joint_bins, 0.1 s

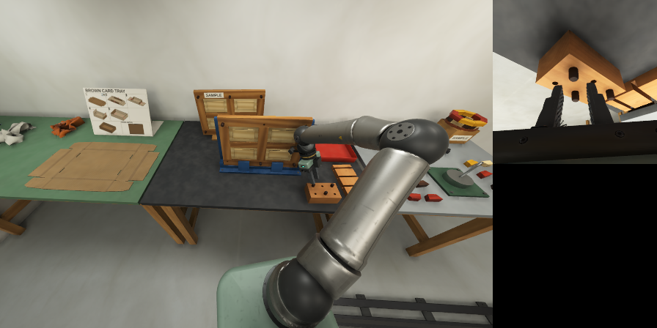R joints 59 47 53 105 122 -82 -18, 426 -249 99, -40 -31 -86, 61 -79 -1, 29. Torso joints 514. Base. Head -9 47. Camera 11 137 705, 67 -11 -73, -16 -99 0

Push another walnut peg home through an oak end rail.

129 131 128 130 124 130 131 66 128 128 128 128 128 128
